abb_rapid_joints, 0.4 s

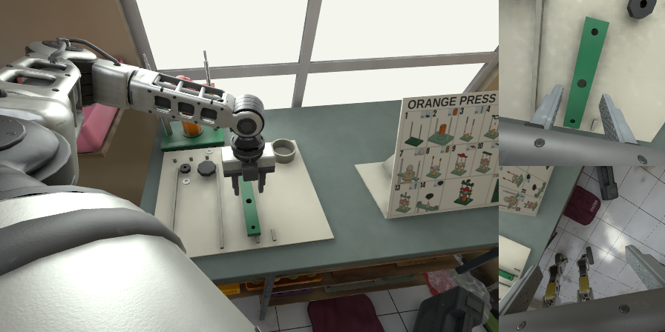R joints 124 33 -109 73 -63 98 -143, 505 -211 407, 0 0 -100, 0 -100 0, 110. L joints 66 67 -90 116 75 -74 -81, 355 280 79, -3 -4 -100, 75 -66 0, 49. Torso joints 469. Base. Head 41 48. Camera 99 52 540, 50 44 -74, 66 -75 0
T_ROB_R: MoveAbsJ [124.2,33.1,-109.3,73.2,-63.1,98.5,-142.7], vmax, fine, tool0;
T_ROB_R: g_MoveTo 110.0;
T_ROB_L: MoveAbsJ [66.1,67.4,-89.6,115.7,74.6,-74.1,-81.2], vmax, fine, tool0;
T_ROB_L: g_MoveTo 48.7;
Set_torso [469.0];
Set_base [0.0,0.0,0.0];
Set_head [41.4,48.0];

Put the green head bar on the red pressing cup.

T_ROB_L: MoveAbsJ [60.8,64.3,-91.9,111.3,68.7,-68.3,-79.7], vmax, fine, tool0;
Set_base [0.1,-0.1,0.0];
